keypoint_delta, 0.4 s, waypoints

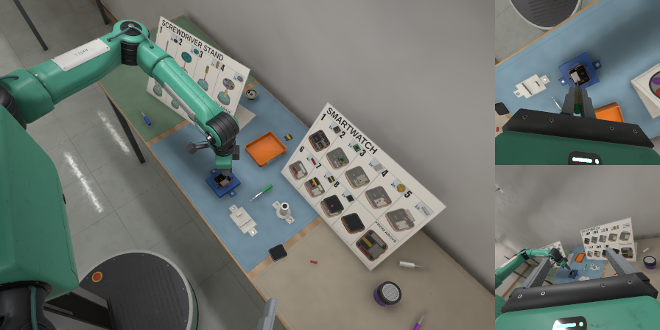R 89 537 57, 26 21 94, 87 37 -32, 110. L -64 922 548, 0 100 0, -1 0 100, 11. Base. Camera 1021, 0 85 52, 100 -1 0

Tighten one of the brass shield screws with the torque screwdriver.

R500500500500501500500500500 L500500500478499484521499517 B500500500
